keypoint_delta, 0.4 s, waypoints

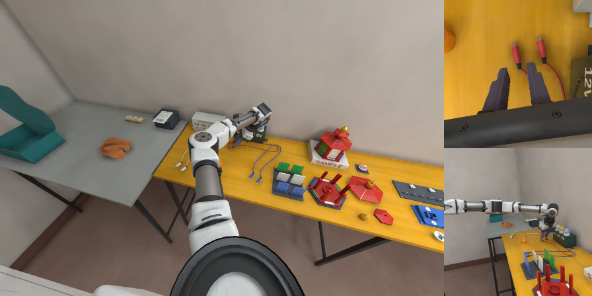R 75 604 615, -47 88 3, 6 0 100, 25. Camera 650, 0 72 69, 100 0 0

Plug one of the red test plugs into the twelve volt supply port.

R490510501501500500501500500
